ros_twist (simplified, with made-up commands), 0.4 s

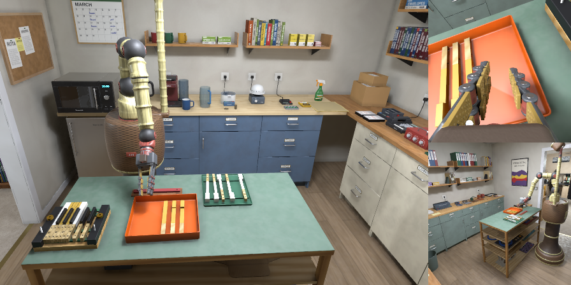R 637 141 108, 75 0 -66, -18 -96 -21, 30. Base. Camera 1715 334 853, -90 10 -42, 10 100 2

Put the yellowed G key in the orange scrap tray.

twist: {linear: {x: 0.031, y: -0.285, z: 0.029}, angular: {x: 0.82, y: -0.43, z: -0.56}}
gripper: {position: 0.030}
cmd_vel: {linear: {x: 0.000, y: 0.000}, angular: {z: 0.000}}
